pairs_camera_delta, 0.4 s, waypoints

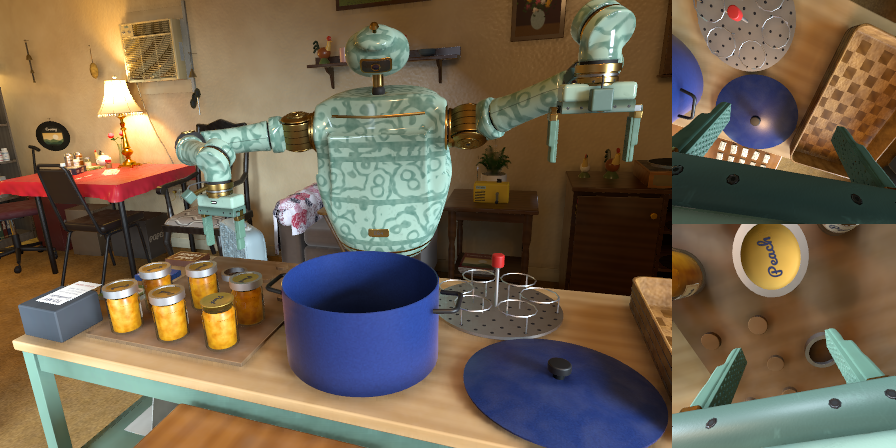R -274 45 1165, 5 96 27, -88 -8 46, 86. L 445 -122 826, 5 96 29, 97 2 -24, 110. Base. Camera 1282, -5 -96 -28

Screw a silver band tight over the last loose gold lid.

R: position x=-11 y=+20 z=+103 rotation rx=+0.4 ry=-13.2 rz=-3.6 grip=-1 | L: position x=+0 y=+1 z=-1 rotation rx=-0.2 ry=+0.0 rz=+0.1 | base forward=+0 left=+0 turn_left=+0.0
